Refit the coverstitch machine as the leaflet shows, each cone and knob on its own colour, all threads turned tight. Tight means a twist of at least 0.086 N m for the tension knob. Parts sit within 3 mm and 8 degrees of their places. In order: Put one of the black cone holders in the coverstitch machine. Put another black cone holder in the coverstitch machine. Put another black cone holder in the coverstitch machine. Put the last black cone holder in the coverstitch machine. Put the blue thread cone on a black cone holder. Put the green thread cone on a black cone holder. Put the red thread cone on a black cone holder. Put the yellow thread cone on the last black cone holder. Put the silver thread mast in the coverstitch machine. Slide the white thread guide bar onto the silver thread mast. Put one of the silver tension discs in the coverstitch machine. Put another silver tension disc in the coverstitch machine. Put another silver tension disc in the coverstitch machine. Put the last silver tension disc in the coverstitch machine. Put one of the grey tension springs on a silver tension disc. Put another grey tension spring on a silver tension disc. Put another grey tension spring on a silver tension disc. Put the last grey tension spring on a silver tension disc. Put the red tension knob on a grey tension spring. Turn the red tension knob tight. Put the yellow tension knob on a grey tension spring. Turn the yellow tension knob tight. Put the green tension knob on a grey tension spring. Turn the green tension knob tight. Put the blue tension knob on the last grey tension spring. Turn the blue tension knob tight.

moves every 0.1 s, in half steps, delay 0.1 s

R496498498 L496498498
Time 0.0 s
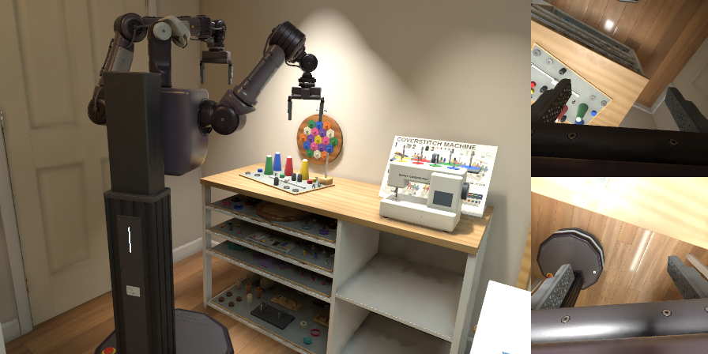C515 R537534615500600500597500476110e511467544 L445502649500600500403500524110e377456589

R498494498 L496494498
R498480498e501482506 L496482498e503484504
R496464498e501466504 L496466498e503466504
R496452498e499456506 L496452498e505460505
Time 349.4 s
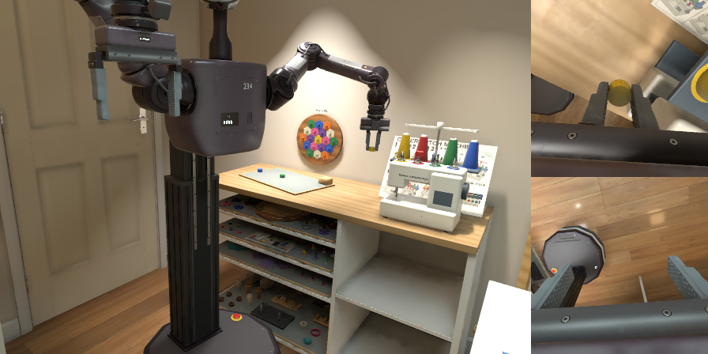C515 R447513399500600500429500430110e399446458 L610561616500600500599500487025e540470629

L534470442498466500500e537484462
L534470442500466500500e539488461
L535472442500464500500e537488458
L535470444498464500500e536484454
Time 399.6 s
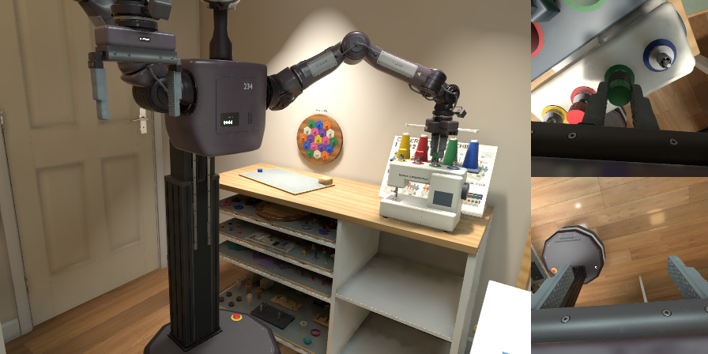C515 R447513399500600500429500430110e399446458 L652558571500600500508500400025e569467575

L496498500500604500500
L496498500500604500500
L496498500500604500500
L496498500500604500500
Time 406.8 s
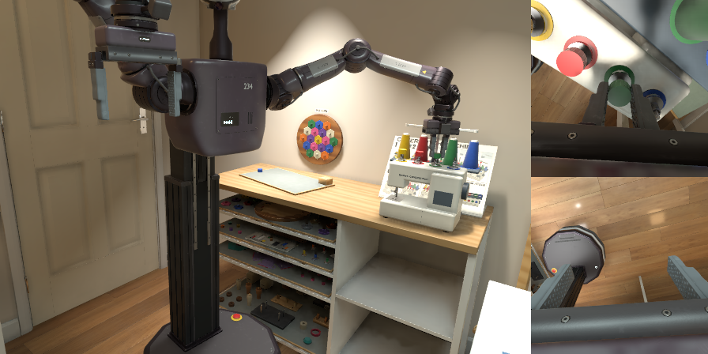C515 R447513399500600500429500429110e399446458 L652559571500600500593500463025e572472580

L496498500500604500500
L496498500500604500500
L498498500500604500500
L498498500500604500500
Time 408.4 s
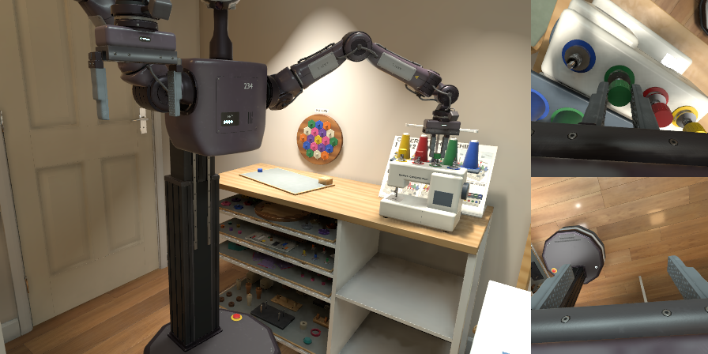C515 R447513399500600500429500429110e398446458 L652559571500600500411500545025e569466570

L496498498498606500500e502504502
L496498498500604500500
L496498500500580500500e502504500
L496498500500538500500
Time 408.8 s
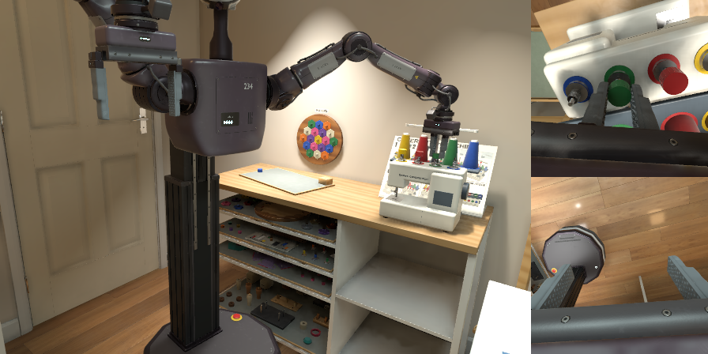C515 R447513399500600500429500430110e399446458 L652559571500600500458500591025e569467570

hold
hold
L496498498500498500509
hold
hold
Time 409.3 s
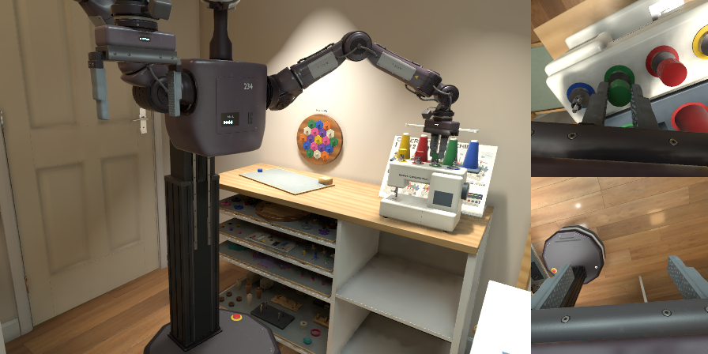C515 R447513399500600500429500430110e399446458 L652559571500600500459500591025e569466570

hold
L498498502498492500500
L498498504498454500500
L498498502500414500500
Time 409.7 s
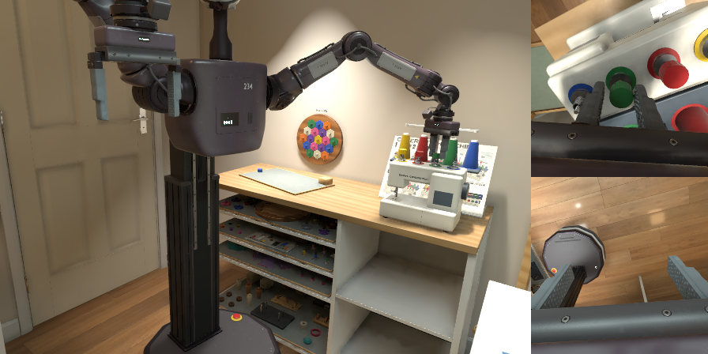C515 R446513399500600500429500430110e399446458 L652559570500600500446500584034e569466571

L498498500500398500500
L498498500500396500500
L496498501500396500500
L496498501500396500500
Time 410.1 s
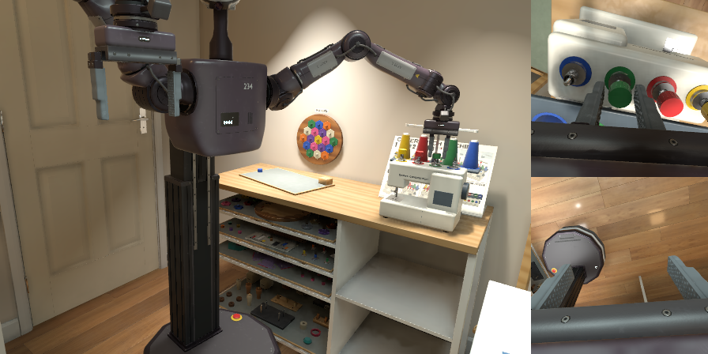C515 R446513399500600500429500430110e399446458 L652559570500600500402500520034e569467574

L498498502500396500500
L498496502500396498500
L498498502500396500500
L498498500500396500500
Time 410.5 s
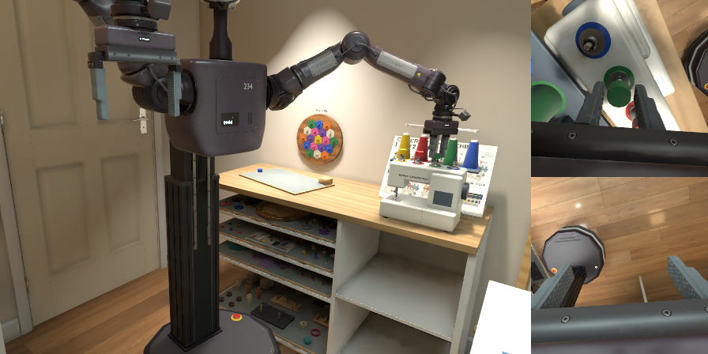C515 R446513399500600500429500429110e399446458 L652559570500600499418500443034e570468577

L498500500500396500500
L496498500500396500500e513526506
L496498501500396500500
L498498502500396500500
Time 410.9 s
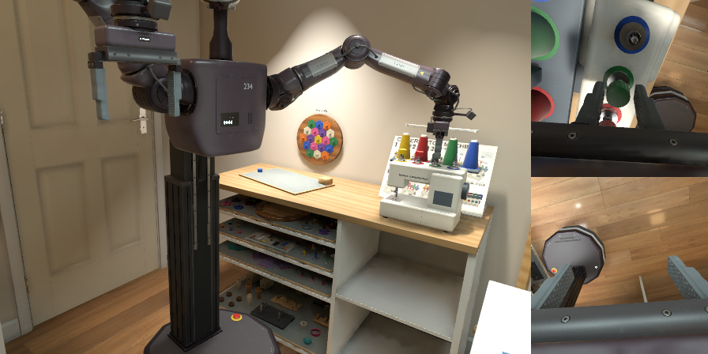C515 R447513399500600500429500429110e399446458 L652559570500600499475500403034e572473580

L496498501500396500500
L496498501500396500500
L496498501500396500500
L498498500500396500500
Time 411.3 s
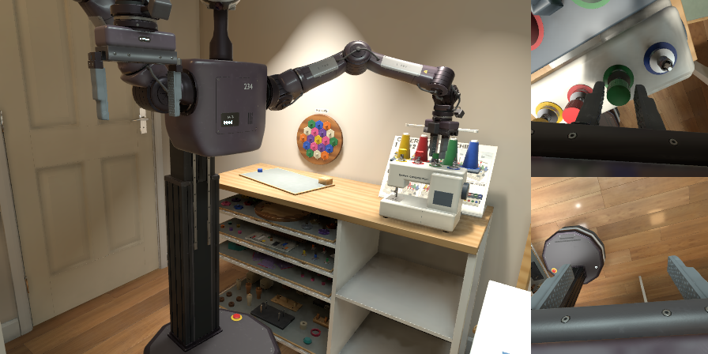C515 R446513399500600500429500430110e399446458 L652559570500600500553499415034e574477581

L498498502500396502500
L496498501500396502500e505512491
L496498500500396500500e501500494
L496498500500396500500
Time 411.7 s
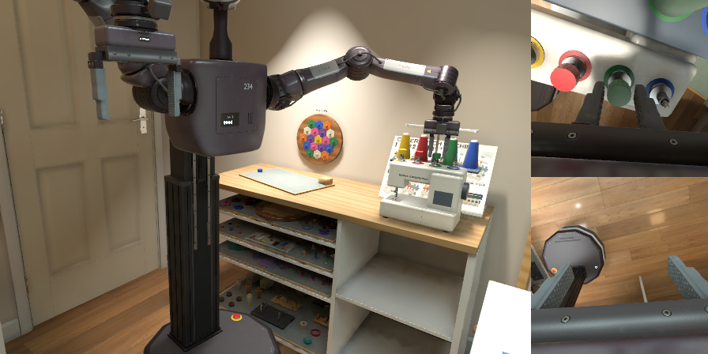C515 R447513399500600500429500430110e399446458 L652559570500600500598500480034e575479580

L496498501500394500500e503506492
L496498501500394500500e501498494
L496496500500396500500e499496494
L496498500500404500500
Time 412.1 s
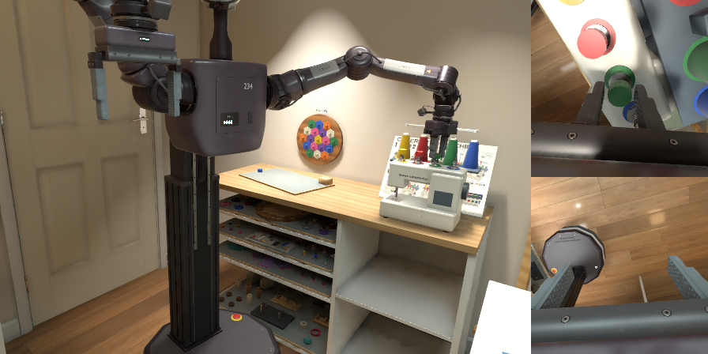C515 R447513399500600500429500430110e398446458 L652559570500600500582500557034e575479580

L496498501500440500500
L498498502500478500500
hold
L496498500
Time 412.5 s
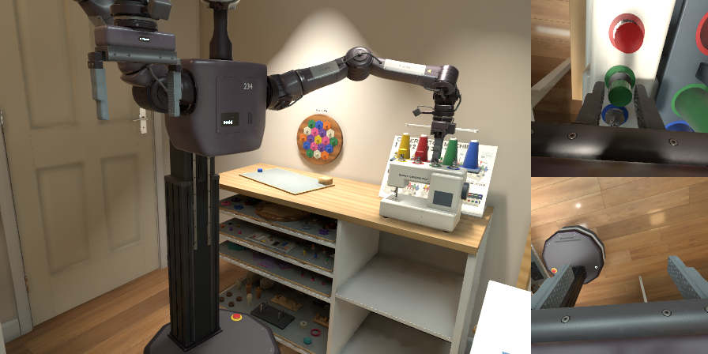C515 R447513399500600500429500430110e399446458 L652559570500600500556500583034e575480580

L496498501500502498497
hold
hold
L496498500500500500497
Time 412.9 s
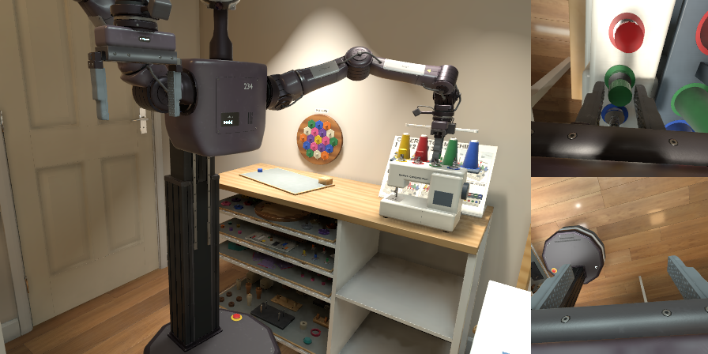C515 R446513399500600500429500430110e399446458 L652559571500600500556500583031e575480581

hold
L496498501500500500497
hold
L494498499500500500497
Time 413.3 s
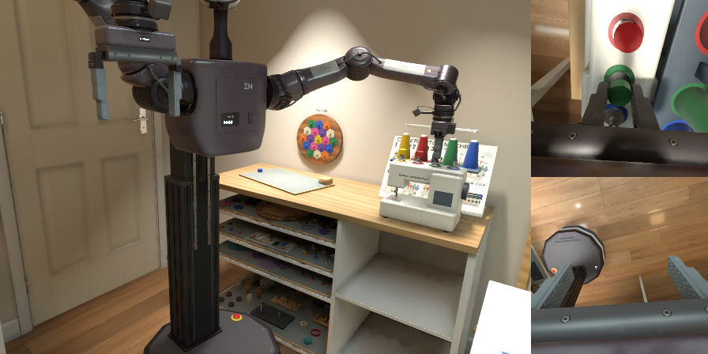C515 R447513399500600500429500429110e399446458 L652559571500600500556500583025e575480581

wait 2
L496498500500508500500
L496498500500544500500
L496498500500584500500
L496498500500602500500
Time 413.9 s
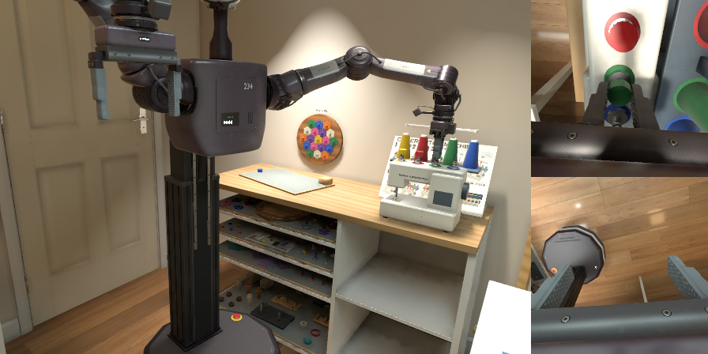C515 R446513399500600500429500429110e399446458 L652559571500600500574500567025e575478580

L496498500500606500500
L496498500500606500500
L496498500500604500500
L496498500500604500500
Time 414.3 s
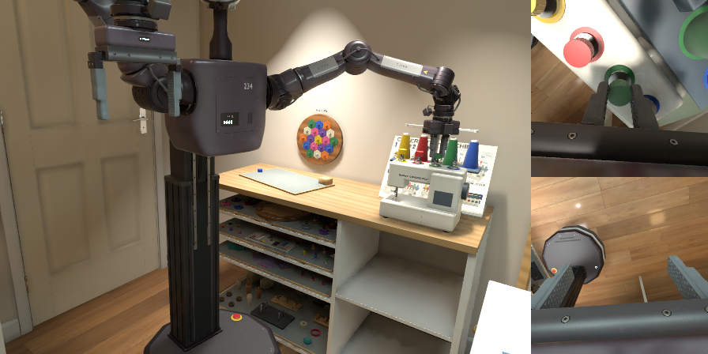C515 R446513399500600500429500429110e399446458 L652559571500600500598500483025e573473580

L496498500500604500500
L496498500500604498500
L496500500500604498500
L496498500500604500500
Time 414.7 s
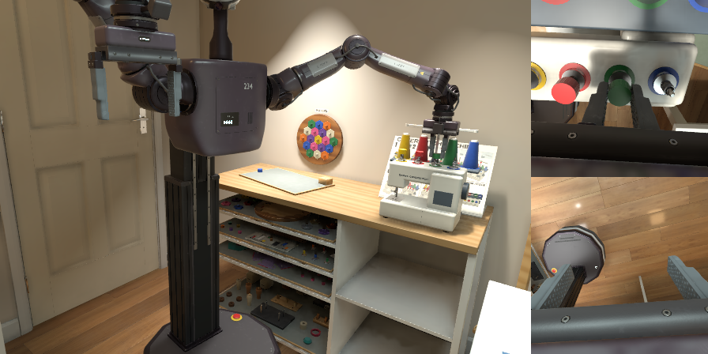C515 R447513399500600500429500429110e399446458 L652559571500600500564500423025e571469578

L496498500502604500500
L496500500500604500500
L496498500500604500500
L496498500500604500500
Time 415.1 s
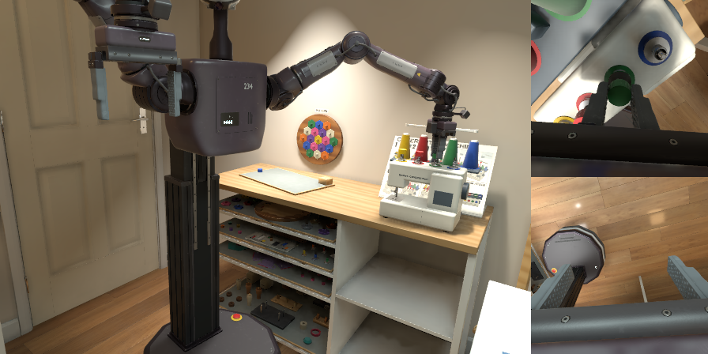C515 R447513399500600500429500429110e399446458 L652559571500600500488500401025e569467575

L496498498500604500500
L496498498500604500500
L496498498500604500500
L496498498500604500500
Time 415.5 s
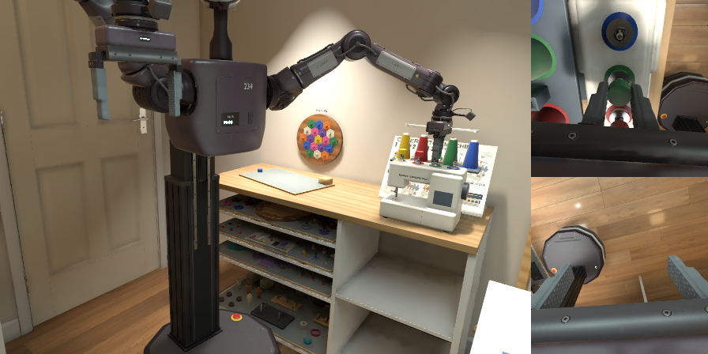C515 R447513399500600500429500429110e399446458 L652559571500600500420500440025e569466572

L496498498500604500500
L496498498500604500500e502506496
L496500498500606500500
L496500498500606500500e504504500
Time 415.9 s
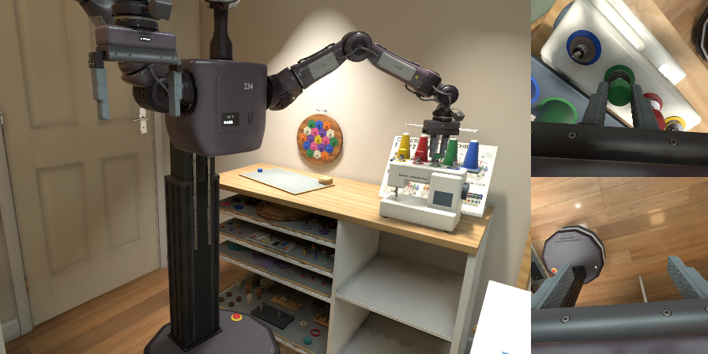C515 R447513399500600500429500429110e399446458 L652559571500600500401500516026e569467570

L496498500500604500508
L498498500500604500500e504506502
L498498500500598500500
L498498500500562500500
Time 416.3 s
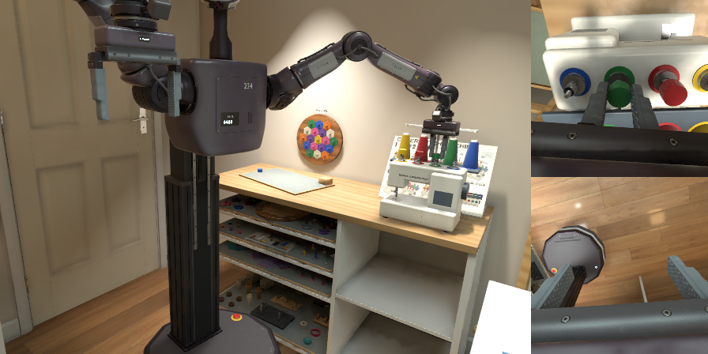C515 R446513399500600500429500430110e399446458 L652559570500600500442500582026e569467570

hold
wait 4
L498498500500500500511
hold
hold
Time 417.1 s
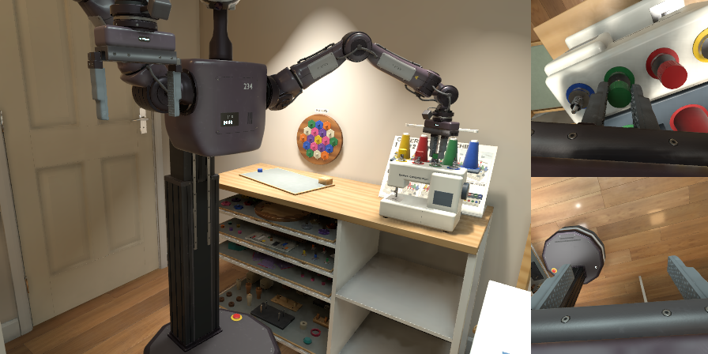C515 R446513399500600500429500429110e399446458 L652559571500600500458500591026e569467570

hold
hold
hold
L496488501e497494510
